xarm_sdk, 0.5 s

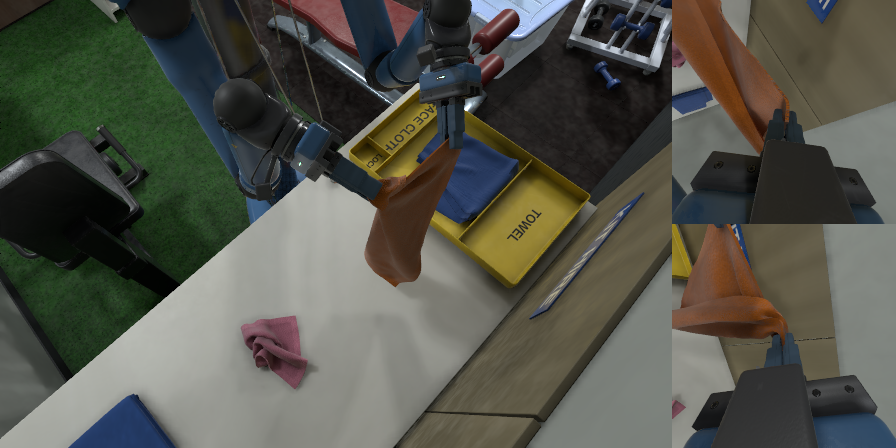R 587 -203 656, 89 29 -36, 39 -3 92, 5. L 605 -12 595, 65 -58 -50, 72 25 65, 7. Base. Camera 781 -435 1206, -32 26 -91, 70 71 -4
right.set_servo_cartesian([586.7, -203.0, 655.6, 111.5, -8.1, 104.9])
right.set_gripper_position(44)
left.set_servo_cartesian([604.6, -11.6, 594.6, 127.7, 35.2, 72.2])
left.set_gripper_position(64)
base.move(0.0, 0.0, 0.0)

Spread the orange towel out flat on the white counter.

right.set_servo_cartesian([598.5, -206.1, 649.0, 112.4, -8.0, 99.8])
right.set_gripper_position(0)
left.set_servo_cartesian([606.2, -1.3, 622.1, 123.2, 24.6, 76.5])
left.set_gripper_position(72)
base.move(-0.1, 0.0, 0.0)
